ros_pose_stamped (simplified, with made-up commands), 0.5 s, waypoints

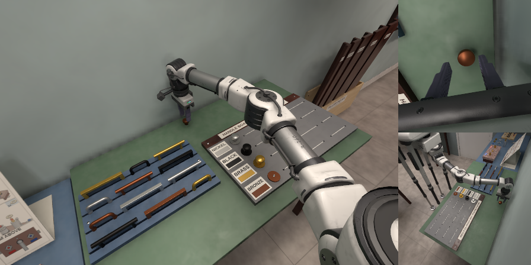R 929 -53 55, 0 0 -100, 100 5 0, 46. Base. Camera 310 203 613, 63 -32 -71, -53 -85 -8
pose: {position: {x: 0.9290, y: -0.0533, z: 0.0549}, orientation: {x: -0.689, y: -0.724, z: 0.001, w: 0.002}}
gripper: {position: 0.0459}
base: {forward: 0.0000, left: 0.0000, turn_left: 0.000}

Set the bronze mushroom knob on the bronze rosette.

pose: {position: {x: 0.9331, y: -0.0539, z: 0.0217}, orientation: {x: -0.689, y: -0.725, z: -0.003, w: 0.000}}
